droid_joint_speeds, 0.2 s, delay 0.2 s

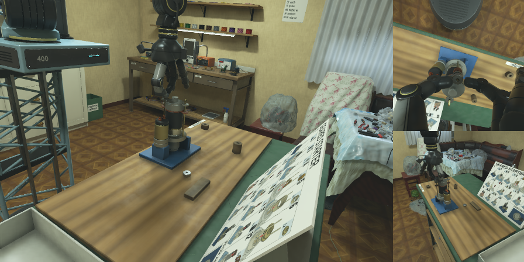R joints 24 29 46 133 -41 32 -43, 510 124 222, 1 0 -100, -13 99 0, 21, tips 0 -24 158, 30 124 157, 0 21 160, -30 124 157. Torso joints 628. Base. Camera 913 -564 426, -35 86 -38, 91 41 10

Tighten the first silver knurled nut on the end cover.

[0.35, 0.27, 0.45, 0.00, -0.44, 0.25, -1.45, 0.86, 0.000, 0.000, 0.000, 0.000, 0.000, 0.000, 0.000, 0.000, 0.000, 0.000, 0.000, 0.000, 0.005, 0.000, 0.000, 0.00]
